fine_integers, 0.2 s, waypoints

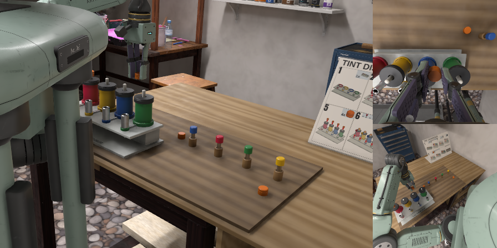R 589 -165 211, 1 0 -100, -57 -82 0, 22. Base. Camera -534 -393 498, 93 6 -36, 9 -99 6
58903,-16458,21056,29976,-9329,130,2181,0,0,0

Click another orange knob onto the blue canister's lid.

57315,-12570,23505,30008,-9271,38,1201,-6,-2,-2
